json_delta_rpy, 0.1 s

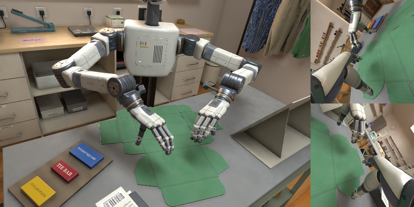R 696 -35 85, 35 6 -93, 49 84 24, 96, tips 15 -12 123, 21 106 124, 4 106 125, -13 107 122, -28 104 102. L 645 156 84, 35 -7 -93, -48 84 -24, 96, tips 15 12 123, 21 -106 124, 4 -106 125, -13 -107 122, -28 -104 102. Base. Camera 1174 -130 562, -83 15 -54, 11 99 10

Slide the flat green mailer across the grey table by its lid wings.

{"right": {"position": {"x": -0.2, "y": -0.1, "z": -8.6}}, "left": {"position": {"x": -0.2, "y": 0.2, "z": -8.5}}}
